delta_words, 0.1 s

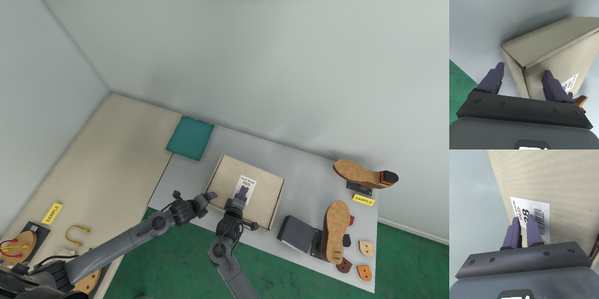R 79 860 184, 32 57 76, -22 82 -52, 16. L -73 893 150, 38 86 34, 64 -51 57, 76. Base. Head 20 66. Camera 1793, 0 91 41, 100 0 0

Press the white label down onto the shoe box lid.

R left 7 down 3 near 18 tipaway 0 open 1 L down 4 near 1 tipnear 1 close 1 B500500500
